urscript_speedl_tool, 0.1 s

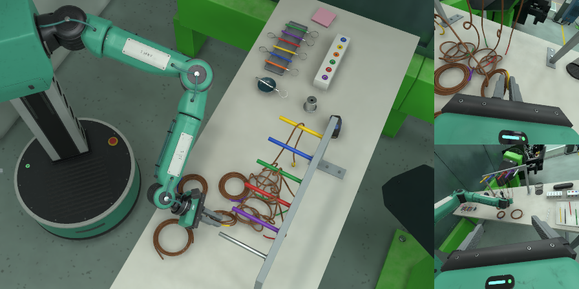R -569 1163 459, 90 44 8, 0 20 -98, 110. L -22 1522 507, 80 58 -19, -23 -1 -97, 11. Camera 2454, -1 89 46, 100 1 0

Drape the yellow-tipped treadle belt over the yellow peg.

speedl(in_tool([0.000, 0.000, -0.001, 0.00, 0.00, 0.00]), a=5) # right
rq_move(0) # right
speedl(in_tool([0.186, -0.067, -0.087, -0.16, 0.00, 0.09]), a=5) # left
rq_move(255) # left
